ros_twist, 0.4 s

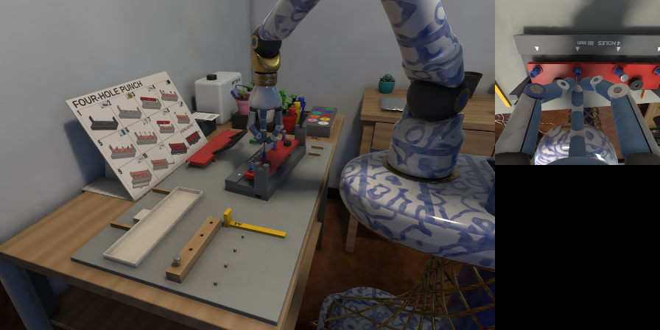R 448 -20 133, 2 1 -100, -60 -80 -2, 9, tips 0 -12 146, 11 7 146, -10 6 146. Base. Camera 209 743 453, 32 -83 -45, -94 -34 -3

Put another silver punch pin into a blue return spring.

twist: {linear: {x: 0.001, y: 0.001, z: -0.023}, angular: {x: 0.00, y: 0.00, z: 0.00}}
gripper: {position: 0.000}
thumb: {thumb_x: 0.000, thumb_y: 0.000, thumb_z: 0.000}
index: {index_x: 0.000, index_y: 0.000, index_z: 0.000}
middle: {middle_x: 0.000, middle_y: 0.000, middle_z: 0.000}
cmd_vel: {linear: {x: 0.000, y: 0.000}, angular: {z: 0.000}}
